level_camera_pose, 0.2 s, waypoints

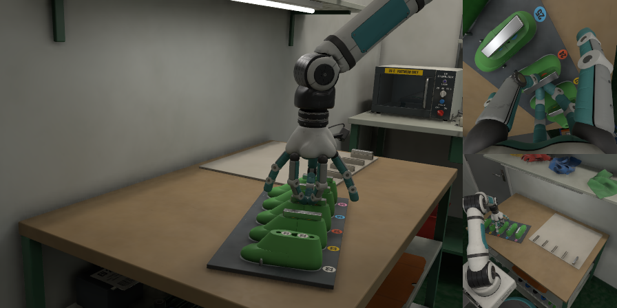R 168 306 929, 2 100 3, -28 3 -96, 12, tips 0 -13 147, 90 -30 145, 9 12 146, -8 12 147, -90 -29 145. Base. Camera 385, 1 23 97, 100 -3 0
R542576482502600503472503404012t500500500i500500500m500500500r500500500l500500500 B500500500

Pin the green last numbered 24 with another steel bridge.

R542577482501600503472503404000t500510494i501500499m501494498r500491496
